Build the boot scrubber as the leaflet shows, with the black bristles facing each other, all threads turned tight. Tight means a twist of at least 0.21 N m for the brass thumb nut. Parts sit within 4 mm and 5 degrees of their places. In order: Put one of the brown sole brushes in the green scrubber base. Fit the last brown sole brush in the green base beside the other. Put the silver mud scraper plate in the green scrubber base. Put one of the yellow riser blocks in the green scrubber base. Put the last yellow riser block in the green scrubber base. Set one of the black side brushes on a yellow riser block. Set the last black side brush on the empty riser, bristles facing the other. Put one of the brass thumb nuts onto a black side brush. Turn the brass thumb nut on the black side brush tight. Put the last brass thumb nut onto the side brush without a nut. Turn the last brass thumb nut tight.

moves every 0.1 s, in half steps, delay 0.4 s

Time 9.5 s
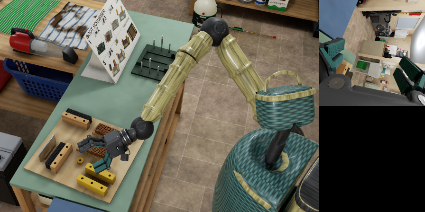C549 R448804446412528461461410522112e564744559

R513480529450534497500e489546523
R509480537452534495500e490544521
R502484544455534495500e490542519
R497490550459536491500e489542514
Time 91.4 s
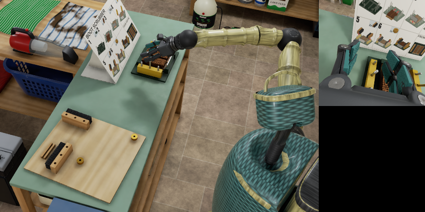C549 R497816604424559526532500595082e659784606

R429508420
R429512418
R429514420500502503500
R431516422e402496486
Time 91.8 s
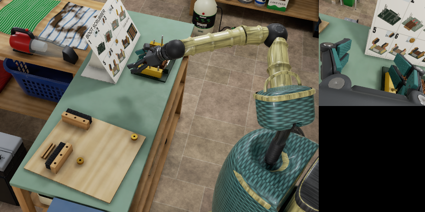C549 R484817590424559527533500594094e645781607

R429516420e401498482
R431518422501502501500e399498478
R432520420
R432520420
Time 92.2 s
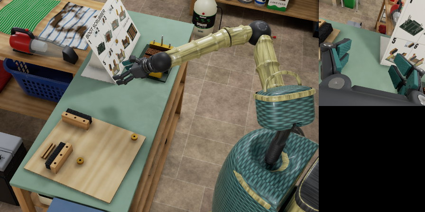C549 R466820570424558528535500594094e619776604

R431520422500502503500
R431518422
R432518420
R437518425501502501500
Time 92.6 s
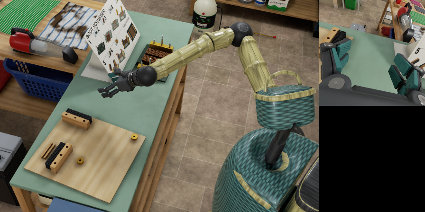C549 R452824553424558529536500593094e597776598

R441518432e419516457
R452514446e439514466
R470508465
R486504480
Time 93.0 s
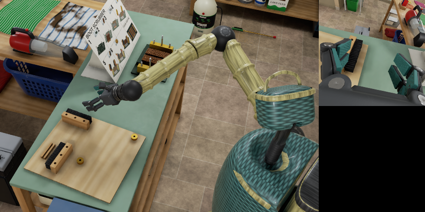C549 R437828537424557531537500593094e577776588

R494502492
hold
hold
hold
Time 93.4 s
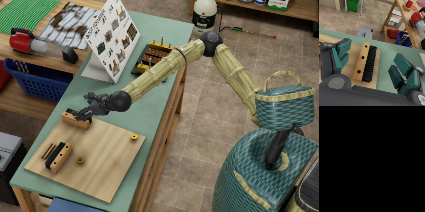C549 R429830528424556531538500593094e567778582

hold
hold
R501500501
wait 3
R489516503500500500472
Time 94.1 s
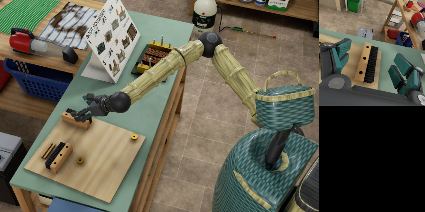C549 R429831528423556531537500593094e567778582

R479532507
R476550510
R480556509
R490554502
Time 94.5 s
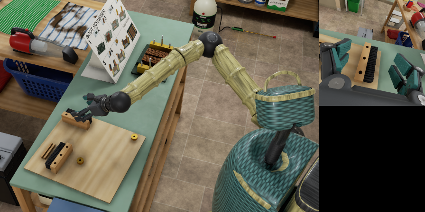C549 R429832528423556531537500593090e566779582

R497544500
R500534500
R500524500
R500512500
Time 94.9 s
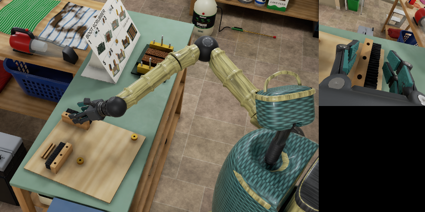C549 R424843530424556531538500593066e563785582

hold
hold
R500498500500500500460
R499498499500500500460
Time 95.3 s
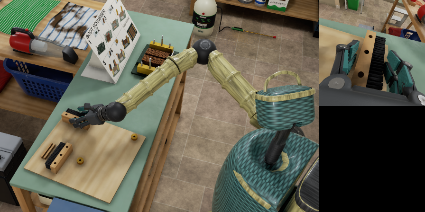C549 R424849530423556531538500593066e562789582

R500498500500500500460
R500500500
hold
R501500499500500500460
R501500499500500500460
R500500500500500500490
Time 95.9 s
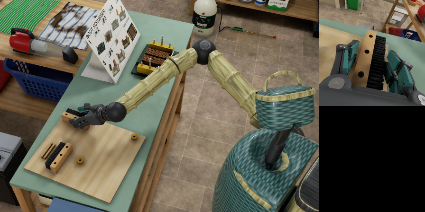C549 R424849530423556531538500593066e562789582

R499498499500500500490
R499488499501500501490
R500474500
R501458499500500500500
R501448499
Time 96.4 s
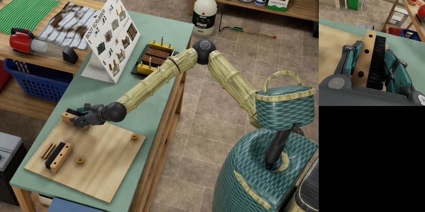C549 R425849530423556531537500593052e562789582

R500444500
R500444500
R500456500
R501472499
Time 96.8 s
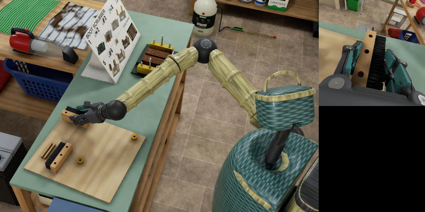C549 R424842530423556531537500593052e563784582

R500486500
hold
hold
hold
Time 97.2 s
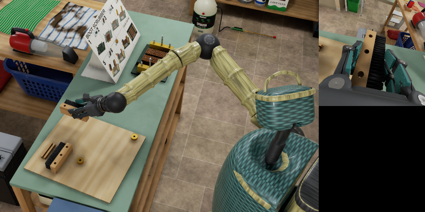C549 R424832530423556531537500593052e565779581

R513496513
R530492529
R552486553
R566482570500498500500e583500552
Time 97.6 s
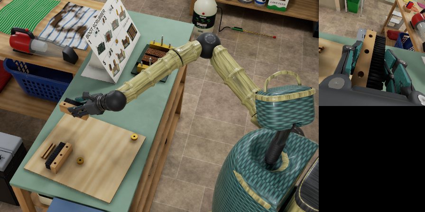C549 R424831530423556531537500593052e565778581

R572480578
R573480577500498500500
R575480578
R575478578500498500500
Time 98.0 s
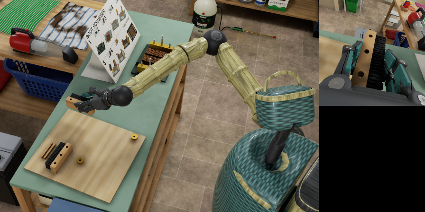C549 R434829541423556531537500593052e577778589

R573480579
R572482578
R572482578500498500500e602510527
R573482577e601514522
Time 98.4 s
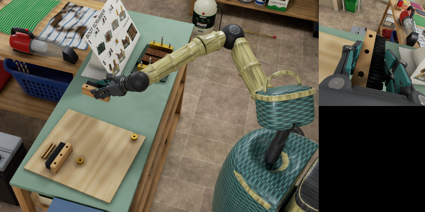C549 R448825555422555530536500593052e593777597

R575484581e605512518
R575486578500498500500e602512513
R573488577e602514510
R573490579e598516506
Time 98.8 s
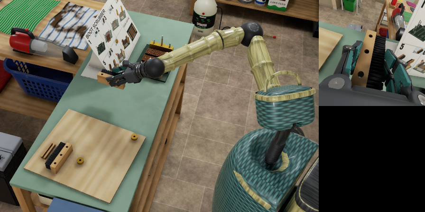C549 R464821572422555529534500594052e616778604

R573492579500498500500e596520501
R575494578e593526499
R575496578
R572498575500498500500
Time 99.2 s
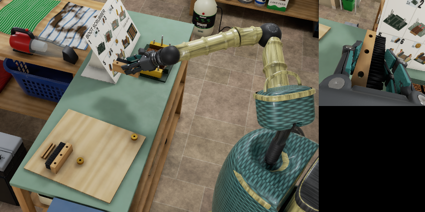C549 R481819590421555528533500594052e638781607

R563498567
R552500556
R532508533
R517514517
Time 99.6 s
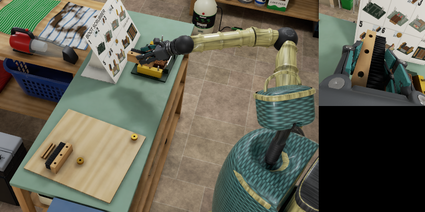C549 R499818609421555526532500595052e664787606

R506512506
R501504501
hold
hold
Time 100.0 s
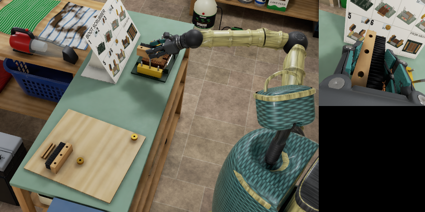C549 R507820618421555526531500595052e672790605

hold
hold
R499498496
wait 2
R499498499
hold
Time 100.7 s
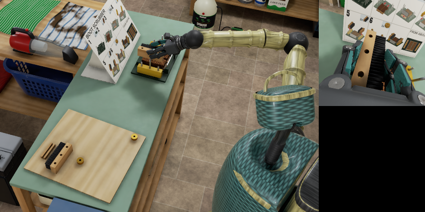C549 R507820618421555526532500595052e673790605

hold
R500502500
R500506500499500499500
R500508500
R499506499
R500506497
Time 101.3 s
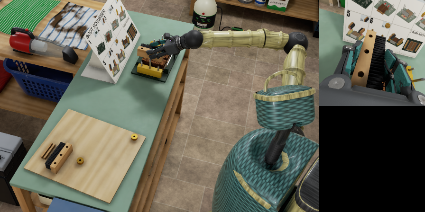C549 R507820618421555526531500595052e672790605

R500506497
hold
hold
hold
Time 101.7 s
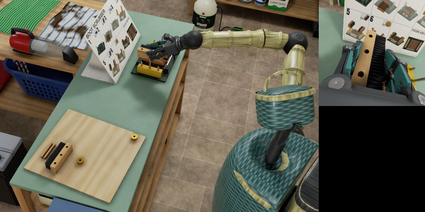C549 R507822618421556526531501595052e672791605

R500512497500500500504
R500528500
R500536500
R500532497
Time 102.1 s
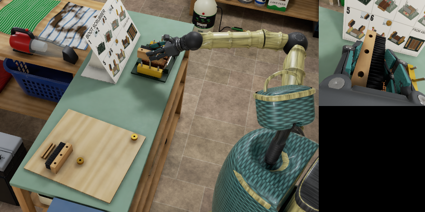C549 R507823618421556526531501595052e672791605

R500526497
R499524499
R499526499
R501528499e500518503
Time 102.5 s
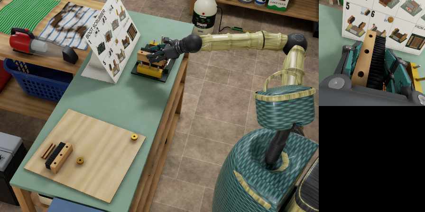C549 R507829618421556526531501595052e672793606

R501524499
R499518499
R499506499
hold
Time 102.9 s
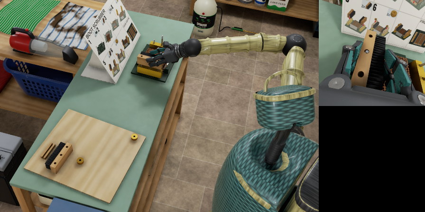C549 R507834618421556526531501595052e672794606

hold
hold
R499500499501500499511
hold
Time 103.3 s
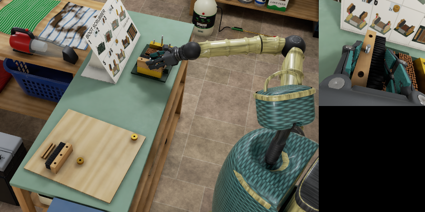C549 R507838618421556526532501595052e672796606

R499500499500500500500
hold
R501490499
R501472499
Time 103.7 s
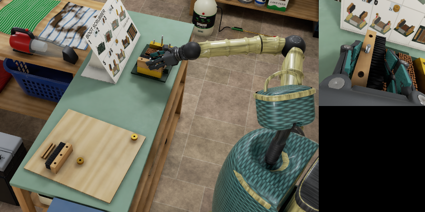C549 R507838618421556526531500595063e672796606

R500448497
R499426499
R494418492500502497500
R487424482499506496500
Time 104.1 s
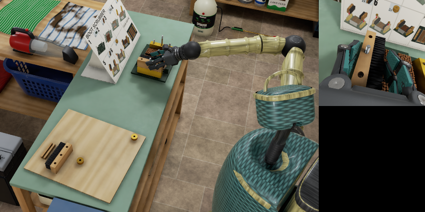C549 R507836618421556526531500595063e672795606

R473446462498512493531
R458474440496520490500
R445494422494526486500e401450504
R439502413493530485500e378446499
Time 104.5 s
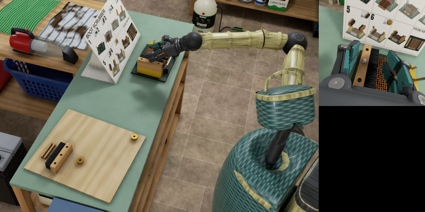C549 R506820616423557527533501594063e670789605

R438504412491532483500e370440491
R438504409490532485500e364438482
R435506406490530485500e358442474
R435508406490530485500e358448465
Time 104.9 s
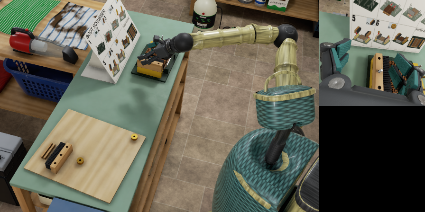C549 R495817601434565537549501587094e650778606

R436510408488532486500
R438510409487532487500
R438510409486530489500
R438512409486530489500
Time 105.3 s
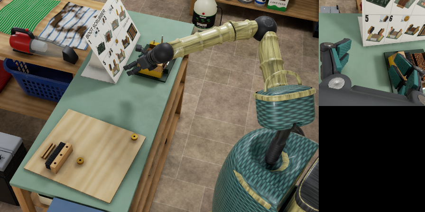C549 R482818582451575545568500573094e621766600

R439514410484530490500
R438516409484530490500e386504442
R439516410483528492500
R439516410484528493500
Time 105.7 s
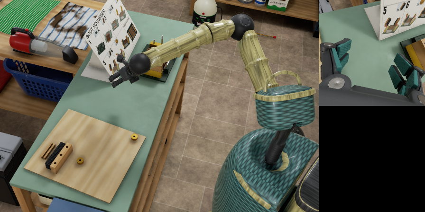C549 R470820564467582546582501557094e599760592

R438514409483530495500
R438516406482530496500
R438514409483530497500
R438514409483530497500e417532433
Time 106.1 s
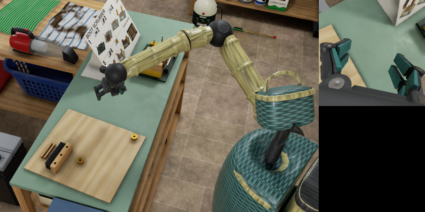C549 R457823545483590541593500538094e575760579

R438514409482528499500
R438516409483528500500
R439514410484530502500
R438516409483530503500
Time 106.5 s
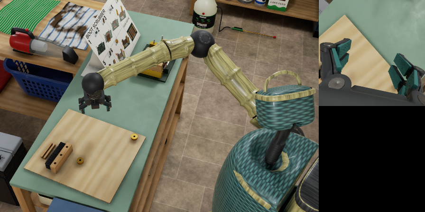C549 R442827522497595530599500512094e550765560

R436516410482530505500
R436514410482530505500
R441514415483528506500
R446512420485526507500
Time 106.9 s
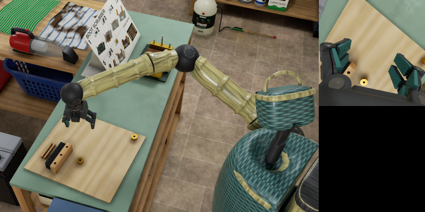C549 R428830503502598518599499489094e535772544

R455510437487520507500
R468506458492514506500
R483502478496508504500
R496500493
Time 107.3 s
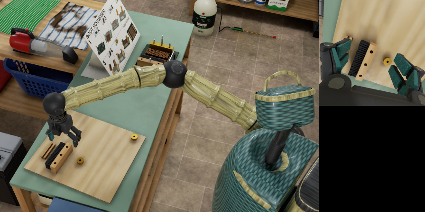C549 R415833484502600504595499468094e525778528

R500500500
hold
hold
hold
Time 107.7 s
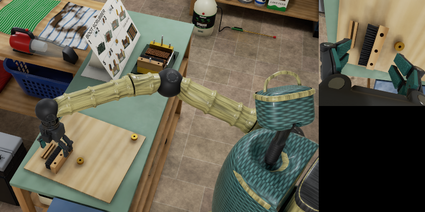C549 R411834478500600500592500461094e522781523

hold
R501500501
hold
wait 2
R499516501500500500472
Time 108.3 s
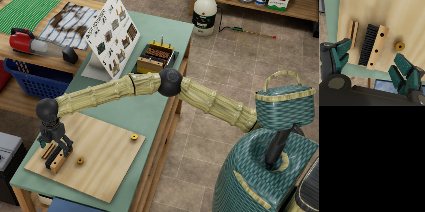C549 R411834478500600500592500461094e522781523

R499534501
R499552501
R499558501
R499550501
R499538501
